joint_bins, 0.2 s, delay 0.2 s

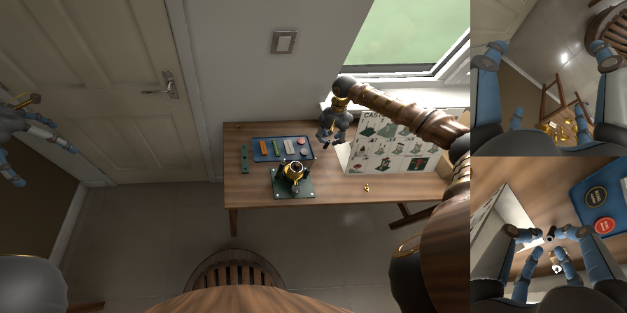R joints 60 73 -101 84 67 -87 14, 677 -488 80, -11 -18 -98, 96 24 -15, 42, tips 0 -31 179, 31 0 179, 0 31 179, -31 0 179. L joints -90 -66 109 111 73 -115 103, 500 609 315, 0 0 -100, 0 -100 0, 195, tips 0 110 179, 110 0 179, 0 -110 179, -110 0 179. Torso joints 384. Base. Camera 106 -3 854, 53 -3 -84, -5 -100 0

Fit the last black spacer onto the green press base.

127 126 127 125 126 130 127 55 128 128 128 128 128 128 128 128 128 128 128 128 128 128 128 128 128 128 128 255 128 128 128 128 128 128 128 128 128 128 128 128 128 128 128 128
